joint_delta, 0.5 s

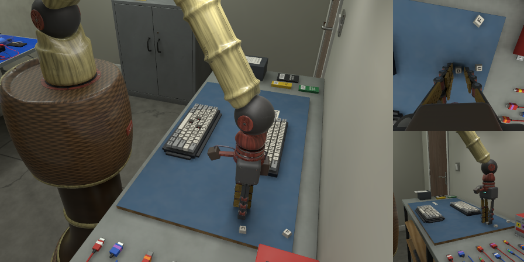R joints 30 39 31 75 0 35 -27, 589 -316 38, -1 0 -100, -4 -100 0, 28. Torso joints 328. Base. Camera 531 -876 657, -9 82 -57, 99 11 0

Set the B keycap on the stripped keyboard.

R500500500500500499500480
